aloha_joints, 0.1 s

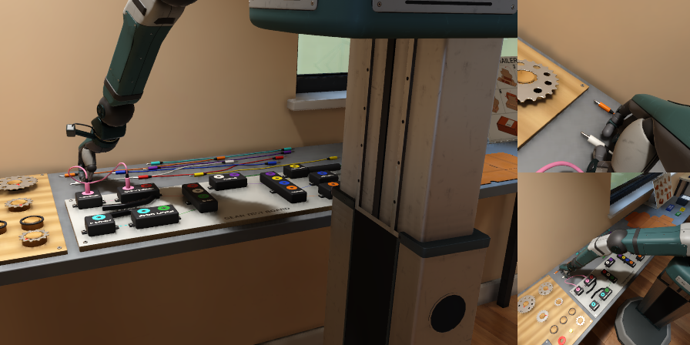R joints 65 103 42 -4 23, 371 -614 4, 24 3 -97, 12 -99 0, 7, tips 18 31 106, 18 63 108, 6 43 74. Torso joints 897. Base. Camera 401 660 426, -34 -89 -31, -94 35 2
[1.142, 1.794, 0.725, -0.064, 0.393, 0.07, 0.018, 0.031, 0.106, 0.018, 0.063, 0.108, 0.006, 0.043, 0.074, 0.897, 0.000, 0.000, 0.000]

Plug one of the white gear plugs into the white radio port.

[1.138, 1.848, 0.643, -0.034, 0.394, 0.00, 0.018, 0.036, 0.106, 0.018, 0.058, 0.108, 0.006, 0.043, 0.074, 0.897, 0.000, 0.000, 0.000]
